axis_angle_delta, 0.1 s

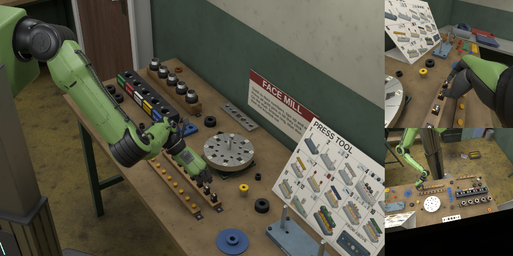R 225 -550 905, 27 -28 -92, -62 -79 6, 15, tips 15 26 124, 15 68 125, 6 44 74, -10 40 67. Base. Camera -922 -883 2063, 74 25 -62, 31 -95 -1

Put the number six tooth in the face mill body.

position: 0.4 -0.1 -0.9; rotation: 0.95 0.30 0.00 1.0; gripper: 1.5; thumb: 0.0 0.0 0.0; index: 0.0 0.0 0.0; middle: 0.0 0.0 0.0; ring: 0.0 0.0 -0.1
base: 0.0 0.0 0.0
